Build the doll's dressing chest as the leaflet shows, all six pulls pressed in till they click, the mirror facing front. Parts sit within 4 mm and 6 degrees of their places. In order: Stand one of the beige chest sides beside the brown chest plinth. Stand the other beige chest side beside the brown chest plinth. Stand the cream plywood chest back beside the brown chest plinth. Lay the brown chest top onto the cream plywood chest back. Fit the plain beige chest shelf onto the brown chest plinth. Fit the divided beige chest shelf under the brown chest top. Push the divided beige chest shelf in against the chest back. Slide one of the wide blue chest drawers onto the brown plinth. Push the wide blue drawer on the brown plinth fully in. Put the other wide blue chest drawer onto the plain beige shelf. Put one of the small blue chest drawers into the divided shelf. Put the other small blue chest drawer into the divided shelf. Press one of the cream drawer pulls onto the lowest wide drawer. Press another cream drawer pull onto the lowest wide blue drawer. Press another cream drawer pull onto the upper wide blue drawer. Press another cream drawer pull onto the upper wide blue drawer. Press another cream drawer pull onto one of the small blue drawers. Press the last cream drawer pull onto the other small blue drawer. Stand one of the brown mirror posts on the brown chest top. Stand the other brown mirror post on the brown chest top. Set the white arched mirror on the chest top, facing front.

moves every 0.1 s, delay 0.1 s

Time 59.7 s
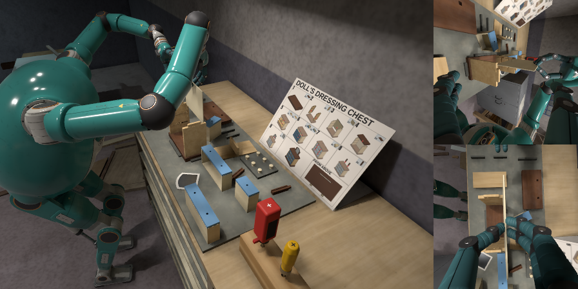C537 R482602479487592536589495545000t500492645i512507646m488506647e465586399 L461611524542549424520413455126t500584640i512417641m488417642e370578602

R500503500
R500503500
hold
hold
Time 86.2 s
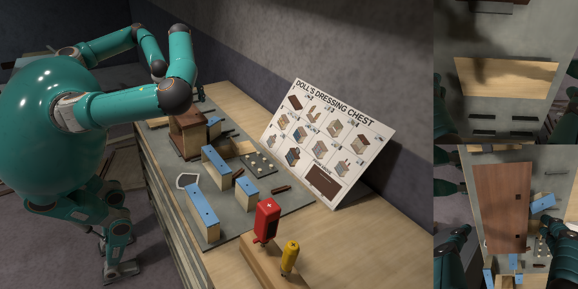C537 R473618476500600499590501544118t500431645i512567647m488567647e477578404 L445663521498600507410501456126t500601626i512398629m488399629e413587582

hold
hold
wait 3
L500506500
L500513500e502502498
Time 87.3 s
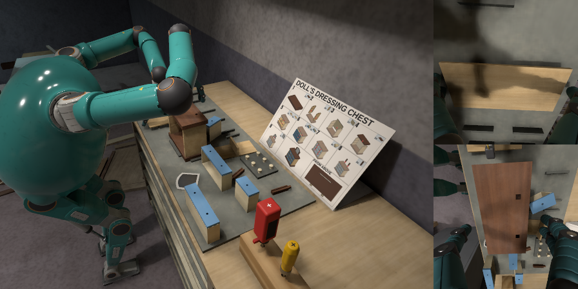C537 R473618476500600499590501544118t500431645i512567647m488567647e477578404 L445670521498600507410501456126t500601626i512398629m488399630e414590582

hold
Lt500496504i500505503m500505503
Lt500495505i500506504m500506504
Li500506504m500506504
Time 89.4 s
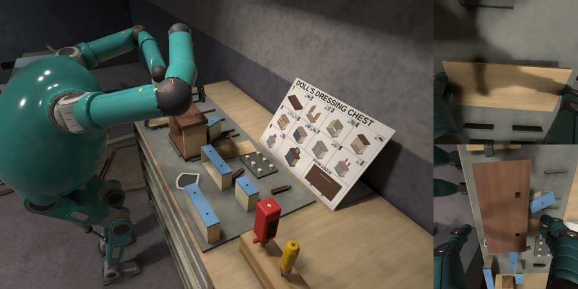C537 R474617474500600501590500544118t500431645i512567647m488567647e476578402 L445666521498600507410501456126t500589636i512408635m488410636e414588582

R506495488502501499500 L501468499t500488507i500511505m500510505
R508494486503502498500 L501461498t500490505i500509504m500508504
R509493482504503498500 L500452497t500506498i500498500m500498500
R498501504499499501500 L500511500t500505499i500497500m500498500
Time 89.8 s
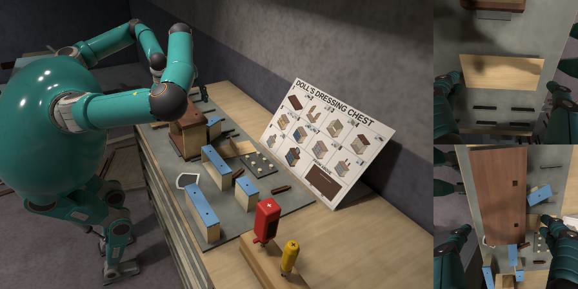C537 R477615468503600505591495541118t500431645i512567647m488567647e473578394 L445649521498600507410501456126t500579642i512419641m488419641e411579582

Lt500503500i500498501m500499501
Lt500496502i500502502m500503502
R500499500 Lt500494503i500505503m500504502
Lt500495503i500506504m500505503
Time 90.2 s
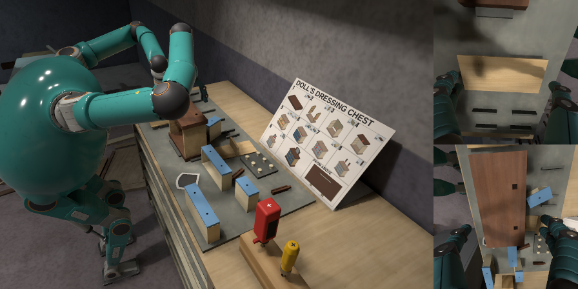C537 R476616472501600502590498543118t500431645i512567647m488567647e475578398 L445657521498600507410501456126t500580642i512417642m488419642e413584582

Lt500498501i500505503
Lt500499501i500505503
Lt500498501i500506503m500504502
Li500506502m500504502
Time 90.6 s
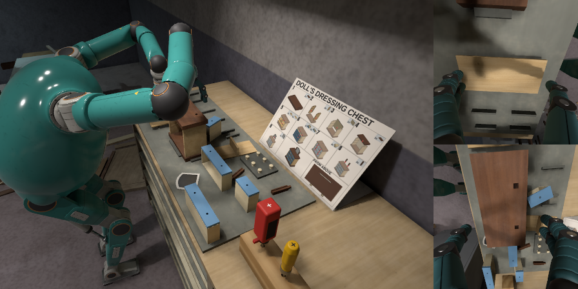C537 R476616471501600502590498543118t500431645i512567647m488567647e475578398 L445658521498600507410501456126t500578644i512423645m488423645e413584582

Lt500497502i500505501m500504502
Lt500497501i500505500m500503501
Lt500496501i500505500m500506501
Lt500496500i500505500m500506500
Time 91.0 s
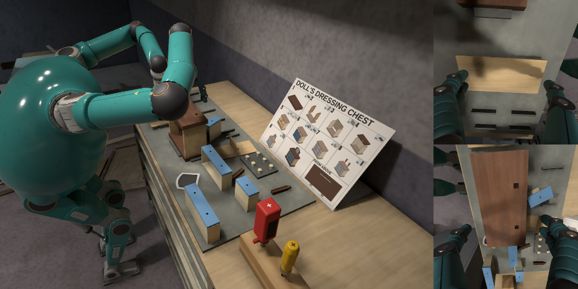C537 R476616471501600503590498543118t500431645i512567647m488567647e475578398 L445658521498600507410501456126t500574646i512431646m488428647e413584582

Lt500495500i500505500m500505500
Lt500496500i500505500m500504500
Lt500496500i500505500m500505500
Lt500496500i500505500
Lt500496500i500505500m500504500
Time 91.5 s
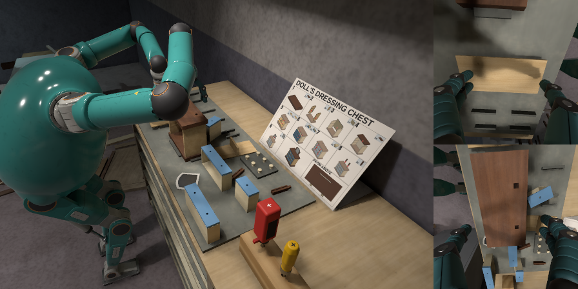C537 R476616471501600503590498543118t500431645i512567647m488567647e475578398 L445658521498600507410501456112t500567646i512439647m488437647e413584582

Lt500497500i500505500m500504500
Lt500497500i500505500m500504500
Lt500496500i500505500m500504500
Lt500496500i500505500m500504500
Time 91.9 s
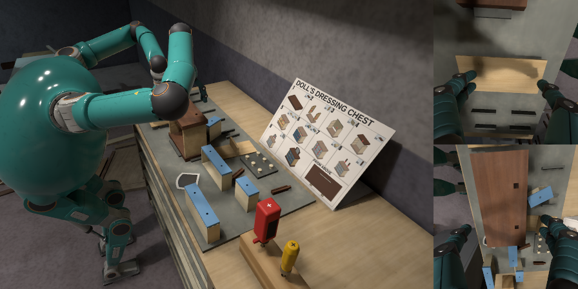C537 R476616471501600503590498543118t500431645i512567647m488567647e475578398 L445658521498600507410501456103t500562646i512444646m488441647e413584582

Lt500496500i500505500m500504500
Lt500496500i500505500m500504500
Lt500496500i500505500m500505500
Lt500496500i500505500m500505500
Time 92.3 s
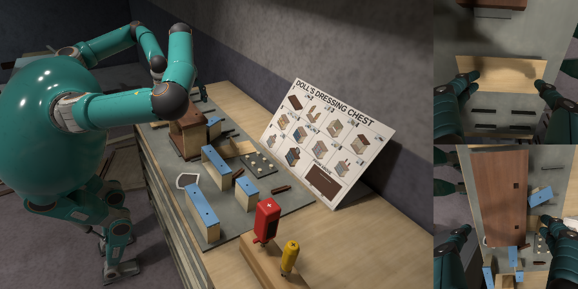C537 R476616471501600503590498543118t500431645i512567647m488567647e475578398 L445658521498600507410501456092t500558646i512450646m488446647e413584582

Lt500496500i500505500m500505500
Lt500496500i500505500m500505500
Lt500496500i500505500m500505500
Lt500496500i500505500m500505500
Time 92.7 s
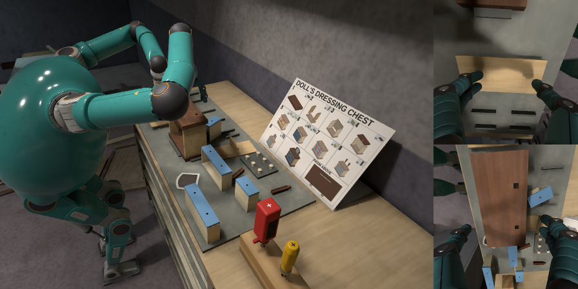C537 R476616471501600503590498543118t500431645i512567647m488567647e475578398 L445658521498600507410501456082t500553646i512456646m488452647e413584582

Lt500496500i500505500m500505500
Lt500496500i500505500m500505500
Lt500495500i500505500m500505500
Lt500495500i500505500m500505500
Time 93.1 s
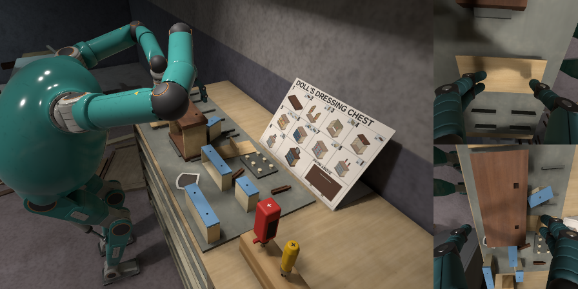C537 R476616471501600503590498543118t500431645i512567647m488567647e475578398 L445658521498600507410501456072t500548646i512461646m488457647e413584582

Lt500496500i500505500m500505500
Lt500496500i500505500m500505500
Lt500496500i500505500m500505500
Lt500495500i500505500m500505500
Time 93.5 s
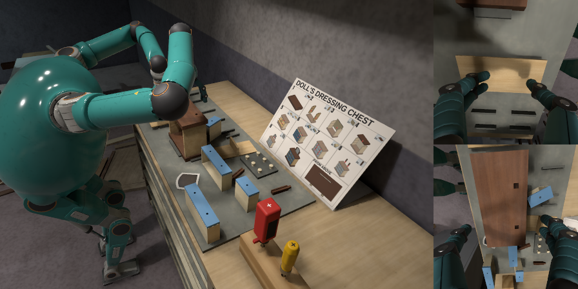C537 R476616471501600503590498543118t500431645i512567647m488567647e475578398 L445658521498600507410501456061t500543646i512467646m488463647e413584582

Lt500495500i500505500m500505500
Lt500495500i500505500m500505500
Lt500495500i500505500m500505500
Lt500495500i500505500m500505500
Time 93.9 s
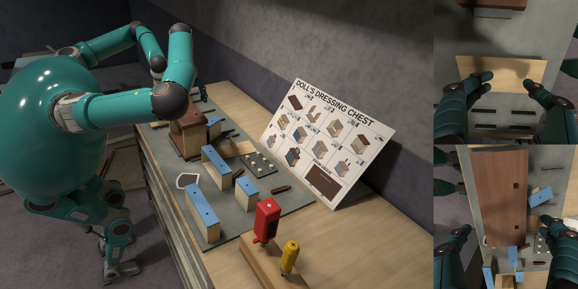C537 R476616471501600503590498543118t500431645i512567647m488567647e475578398 L445658521498600507410501456050t500537646i512473646m488468647e413584582

Lt500495500i500505500m500505500
Lt500495500i500505500m500505500
Lt500494500i500505500m500505500
Lt500494500i500505500m500505500
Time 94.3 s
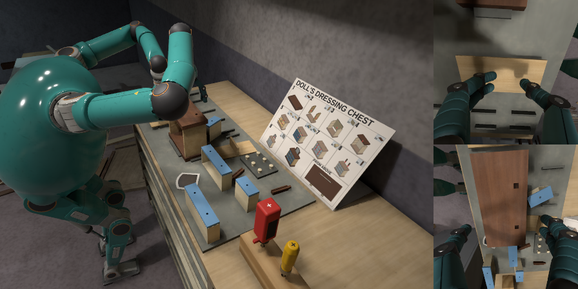C537 R476616471501600503590498543118t500431645i512567647m488567647e475578398 L445658521498600507410501456038t500531646i512478646m488474647e413584582

Lt500494500i500505500m500505500
Lt500494500i500505500m500505500
Lt500494500i500505500m500505500
Lt500494500i500505500m500505500
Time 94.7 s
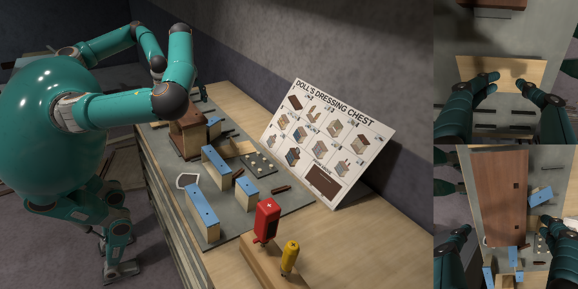C537 R476616471501600503590498543118t500431645i512567647m488567647e475578398 L445658521498600507410501456025t500524646i512484647m488480647e413584582

Lt500494500i500505500m500505500
Lt500494500i500505500m500505500
Lt500494500i500505500m500505500
Lt500494500i500505500m500505500
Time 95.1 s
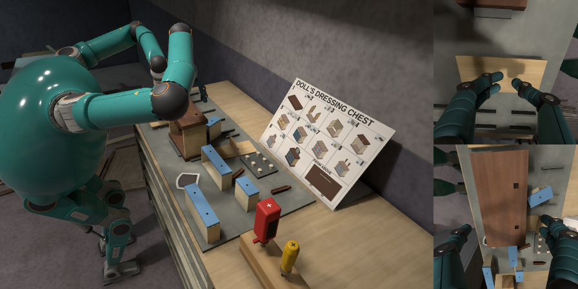C537 R476616471501600503590498543118t500431645i512567647m488567647e475578398 L445658521498600507410501456012t500517646i512489647m488485647e413584582

Lt500494500i500505500m500505500
Lt500494500i500505500m500505500
Lt500502500i500494500m500498500
Lt500512500i500484500m500488500
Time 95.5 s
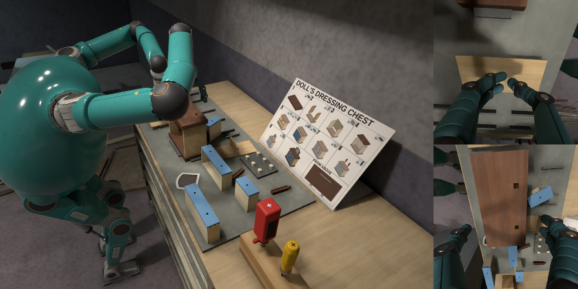C537 R476616471501600503590498543118t500431645i512567647m488567647e475578398 L445658521498600507410501456002t500511646i512493647m488490647e413584582

Lt500521500i500478500m500479500
Lt500526500i500475500m500474500
Lt500527500i500471500m500472500
Lt500528499i500470499m500472499
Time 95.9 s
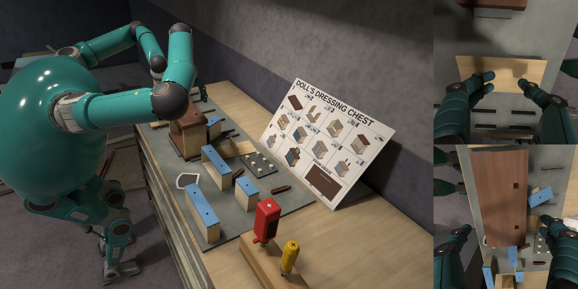C537 R476616471501600503590498543118t500431645i512567647m488567647e475578398 L445658521498600507410501456056t500538646i512466647m488464647e413584582

Lt500527499i500470499m500472499
Lt500528499i500472499m500472499
Lt500525497i500475497m500475497
Lt500526490i500472489m500473489
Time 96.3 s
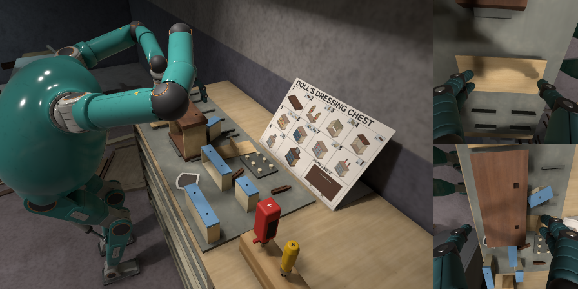C537 R476616471501600503590498543118t500431645i512567647m488567647e475578398 L445658521498600507410501456126t500573645i512430646m488429646e413584582

Lt500524485i500471484m500472484
Lt500523483i500475484m500475484
Lt500516487i500484490
Lt500508493
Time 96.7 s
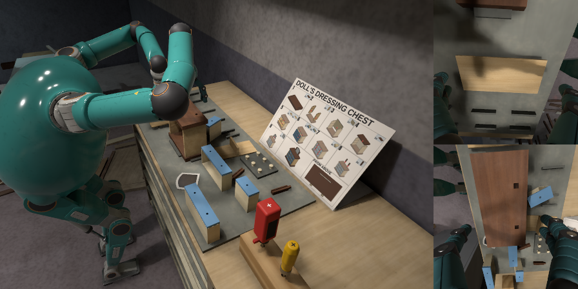C537 R476616471501600503590498543118t500431645i512567647m488567647e475578398 L445658521498600507410501456126t500600628i512401631m488401631e413584582

hold
Lm500497498
hold
L503500502
L505501504500500499500e499497500
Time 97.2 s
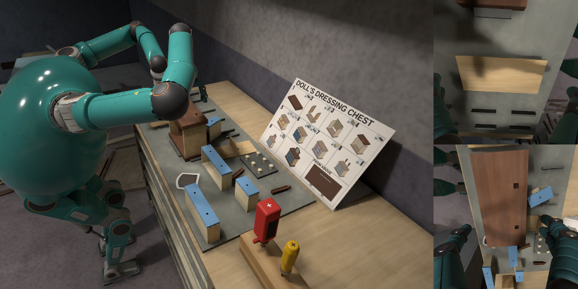C537 R476616471501600503590498543118t500431645i512567647m488567647e475578398 L445658521498600507410501456126t500602626i512398629m488397628e413584582

L504506503
L502512501
L501514500
L500512500
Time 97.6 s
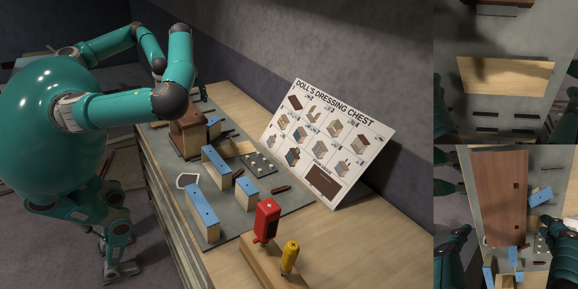C537 R476616471501600503590498543118t500431645i512567647m488567647e475578398 L446662522499600507410502456126t500602626i512398629m488397628e413586582

hold
L500502500
hold
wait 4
L500506500
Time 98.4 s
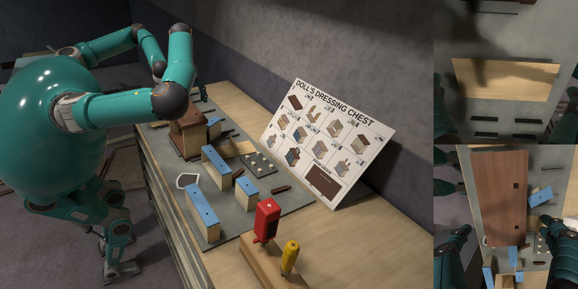C537 R476616471501600503590498543118t500431645i512567647m488567647e475578398 L447663522499600507410502456126t500602626i512398629m488397628e413587582

L500513500
L500516501
L500514501
L500508500
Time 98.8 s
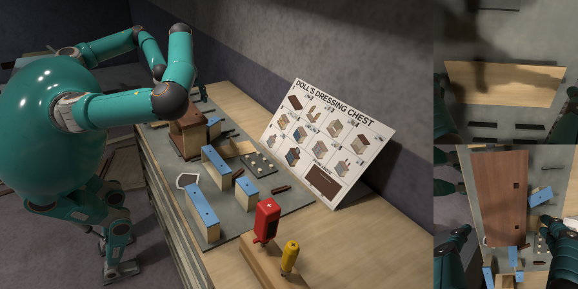C537 R476616471501600503590498543118t500431645i512567647m488567647e475578398 L447668522499600507410502456126t500602626i512398629m488397628e414590582

hold
L500500500
Lt500496503i500505503m500505503
Lt500495504i500506504m500506504
Lt500495504i500505503m500506503
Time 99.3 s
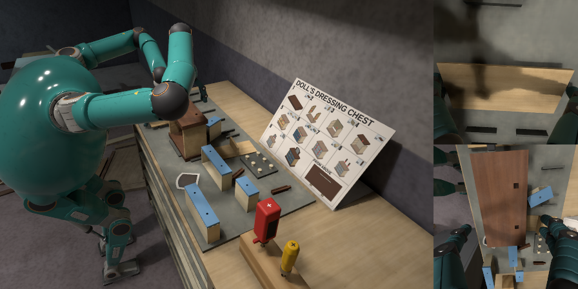C537 R476616471501600503590498543118t500431645i512567647m488567647e475578398 L446670522499600507410502456126t500599628i512401631m488401631e414591582

Lt500495504i500505503m500506503
Lt500495504i500505503m500506503
Lt500501500i500505503m500499500
Lt500497502i500502501m500503502
Lt500491506i500504503m500507505
Lt500486509i500507505m500512507
Lt500487508i500508505
Li500509505m500511506
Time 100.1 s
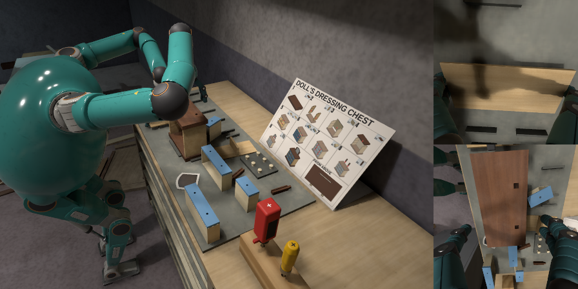C537 R476616471501600503590498543118t500431645i512567647m488567647e475578398 L446669522499600507410502456126t500595631i512406634m488407634e414591582

hold
Lm500511506
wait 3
R501500498 L501498500
R502499496501501499500 L501493500
R503497494 L501483500
R504496492502501499500 L500474500t500489507i500508505m500512506
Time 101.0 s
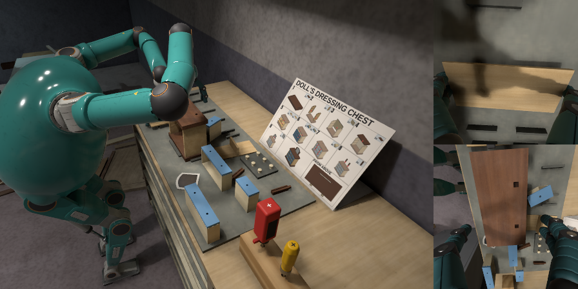C537 R476616470502600503591497542118t500431645i512567647m488567647e474578396 L447667522499600507410502456126t500593633i512408635m488409635e414589582

R505496490502501499500 L500466500t500490506i500509505m500509505
R506495487503502499500 L500460498t500492505i500508504m500507504
R500500500500500500500 L500502500t500506498i500500501m500496499
L500520501t500504499i500500501m500498500
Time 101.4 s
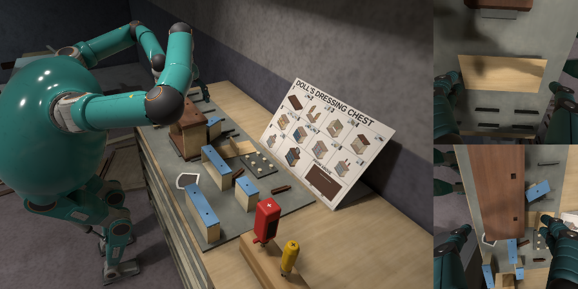C537 R478614466503600507592494540118t500431645i512567647m488567647e472578392 L447653522500600506410502456126t500580641i512419641m488421642e412584582

Lt500502500i500500501m500499501
Lt500496503i500503503
R499500499 Lt500495503i500504502m500503502
Lt500495503i500505503m500505503
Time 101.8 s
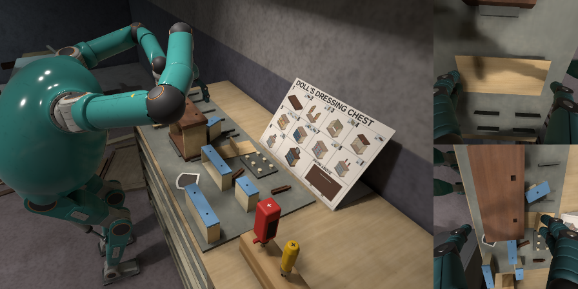C537 R478615468503600505591495541118t500431645i512567647m488567647e473578394 L447659522499600507410502456126t500583641i512418642m488419642e413586582

Lt500496502i500506503m500505503
Lt500509494i500491494m500491494
Lt500519486i500480487m500480487
Lt500522483i500476484m500476484
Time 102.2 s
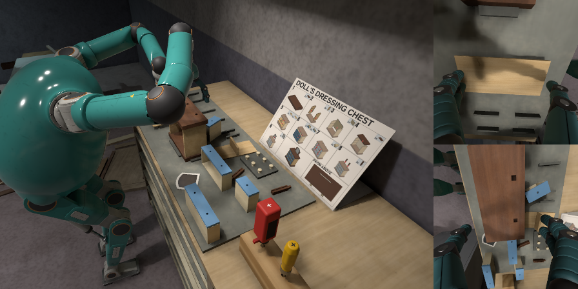C537 R478615468503600505591495541118t500431645i512567647m488567647e473578394 L447659522499600507410502456126t500584640i512418642m488418642e413586582

Li500483489
Lm500492494
hold
L500497500
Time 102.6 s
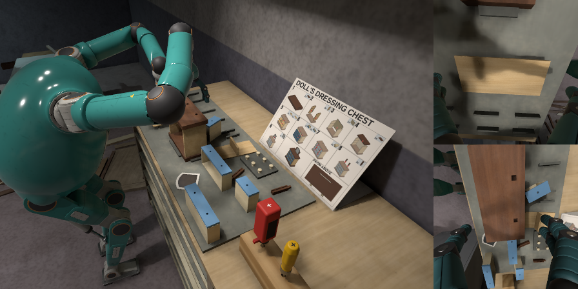C537 R478615468503600505591495541118t500431645i512567647m488567647e473578394 L447659522499600507410502456126t500602626i512397628m488398629e413586582

L500490500
L500484500
L500482500
L500486500
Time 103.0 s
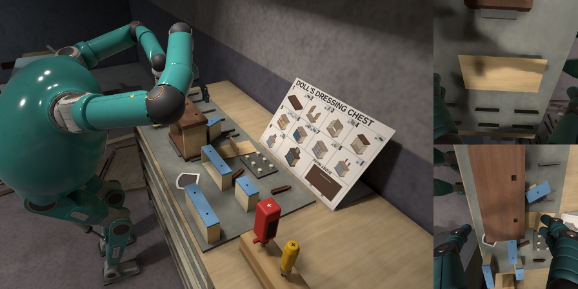C537 R478615468503600505591495541118t500431645i512567647m488567647e473578394 L447655522499600507410502456126t500602625i512397628m488398629e412583583

L500493500
hold
hold
L500500500
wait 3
L502505501
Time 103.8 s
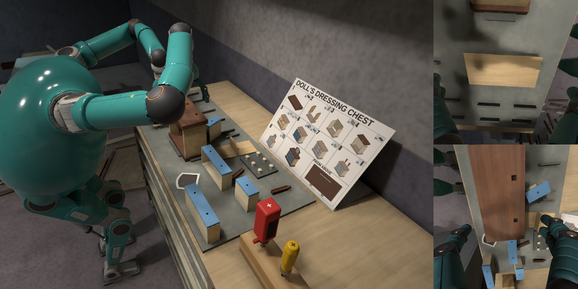C537 R478615468503600505591495541118t500431645i512567647m488567647e473578394 L447652522499600507410502456126t500602625i512397628m488398629e411582582

L503512502e502503499
L504519503
L504523502
L502521501
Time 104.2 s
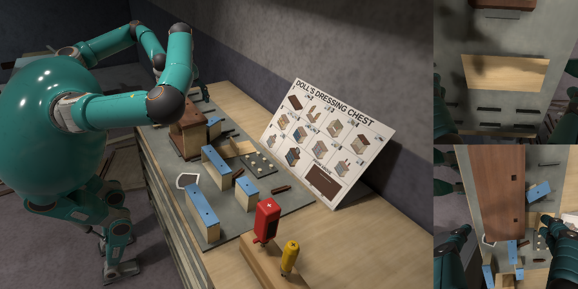C537 R478615468503600505591495541118t500431645i512567647m488567647e473578394 L448659523498600507410502456126t500602625i512397628m488398629e413585582

L501515500
L500508500
hold
hold
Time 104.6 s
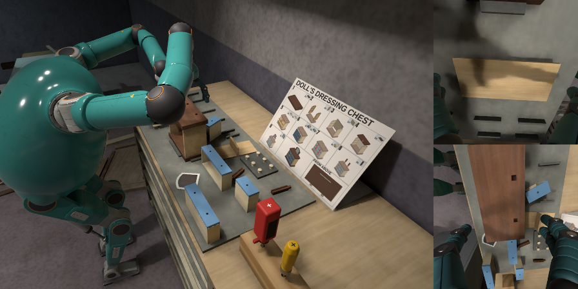C537 R478615468503600505591495541118t500431645i512567647m488567647e473578394 L448663523499600507410502456126t500602625i512397628m488398629e413588582

hold
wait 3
L500507500
L500513500
L500515500
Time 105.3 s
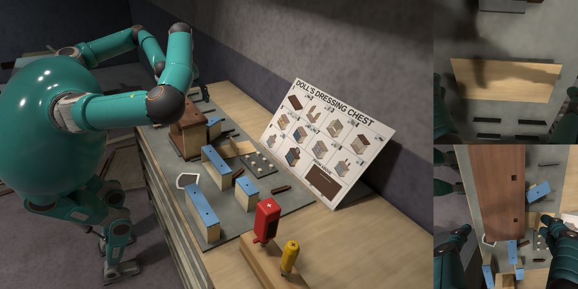C537 R477615468503600505591495541118t500431645i512567647m488567647e473578394 L448666523499600507410502456126t500602625i512397628m488398629e414589582

L500513500
L500509500
hold
hold
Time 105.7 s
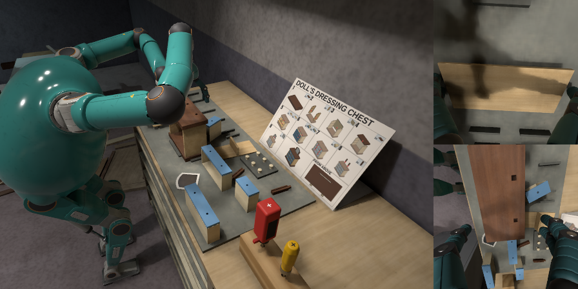C537 R478615468503600505591495541118t500431645i512567647m488567647e473578394 L448670523499600507410502456126t500602625i512397628m488398629e414592582

Lt500496504i500505503m500505503
Lt500495505i500506504m500506504
Lm500506503
Lt500494505i500505503m500506503
Lt500493505i500505502m500506503
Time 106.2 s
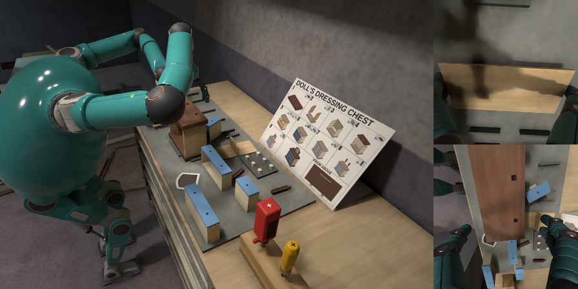C537 R478615468503600505591495541118t500431645i512567647m488567647e473578394 L448670523499600507410502456126t500598630i512403632m488405633e414592582

Lt500498501i500505502m500499499
Lt500496503i500500501m500502502
Lt500491506i500502502m500506504
Lt500485509i500506504m500511506
Li500510506m500513507
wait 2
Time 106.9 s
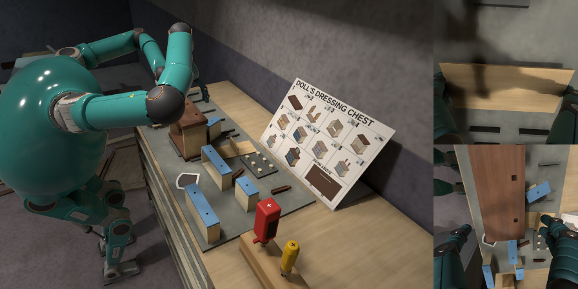C537 R477615468503600505591495541118t500431645i512567647m488567647e473578394 L448669523499600507410502456126t500594632i512405634m488407634e414592582

hold
Li500508505
R501499498 L500498501
R503498495501501500500 L500493501
R504496492502501499500 L500484500
R506495489503501499500 L498477498500501500500i500508505m500513507
R508494485503502498500 L490476490500507501500t500489506i500509504m500509505
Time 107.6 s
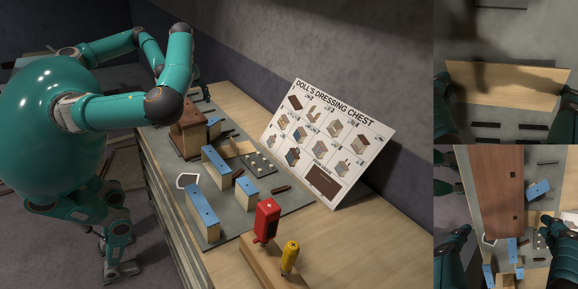C537 R479614465504600507591494540118t500431645i512567647m488567647e471578390 L448665523499600507410502456126t500585638i512411637m488415639e413588583

R510493481504503498500 L481479481500514501500t500491505i500508503m500506503e502484493
R500500500500500500500 L501501501500499500500i500507503m500505503e500501500
R495503509 Lt500494503i500505502m500505502
Lt500490505i500509505m500510505
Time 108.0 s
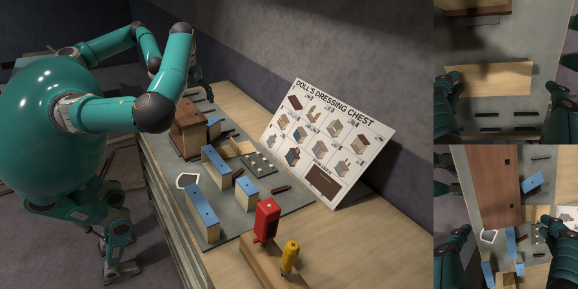C537 R480612462505599509592492539118t500431645i512567647m488567647e470578388 L446660521499600507409502459126t500576643i512420641m488423643e413587582

L500500500t500490505i500509505m500510505
Lt500485506i500515507m500515506
Lt500509497i500504502m500502500
Lt500505497i500507501m500502499
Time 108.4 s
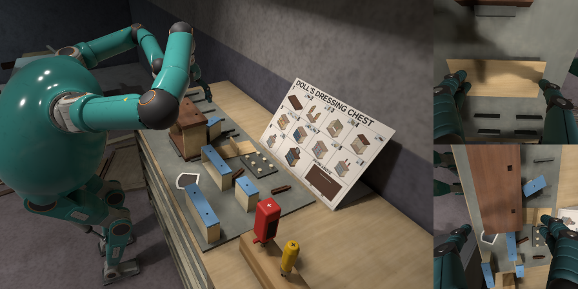C537 R480612463505600509592492539118t500431645i512567647m488567647e470578388 L447661522499600507409502459112t500563649i512432647m488435648e413587582

Lt500515495i500489497m500486496
Lt500517491i500481491m500479491
Lt500524486i500472486m500472486
Lt500524482i500473484m500473484
